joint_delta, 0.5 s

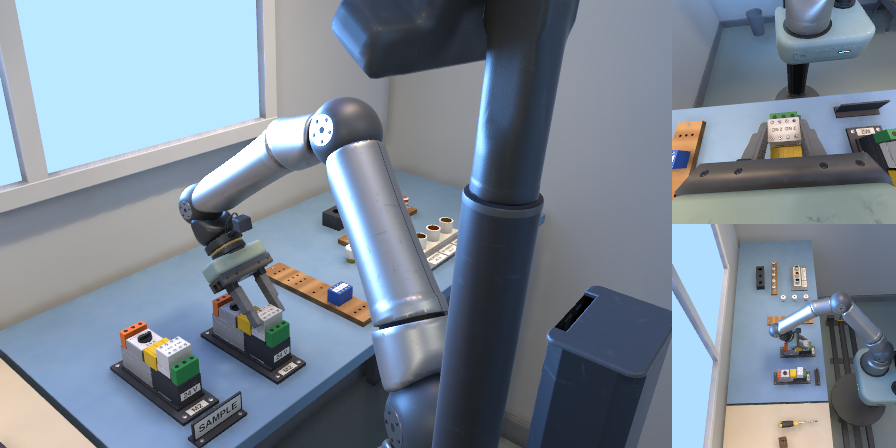R joints 30 40 28 93 -18 98 6, 430 -99 101, -71 0 -70, 0 100 -1, 43. Torso joints 480. Base. Camera -223 510 698, 57 -70 -43, -76 -64 2

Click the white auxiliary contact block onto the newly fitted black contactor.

R497498498498502507500498 B500500500
